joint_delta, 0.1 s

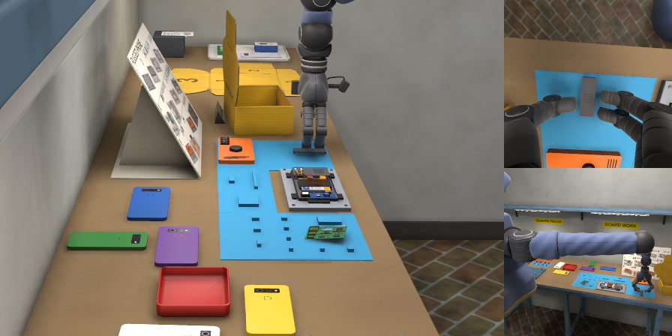R joints 94 59 -119 76 -66 8 2, 787 -653 22, 0 1 -100, -27 96 1, 32, tips 0 -28 158, 15 26 160, -15 26 160. Torso joints 744. Base. Camera 514 1229 622, 20 -92 -33, -97 -22 3

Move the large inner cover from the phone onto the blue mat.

R512501493508495502440517t500492501i500509501m500509501 B500500500
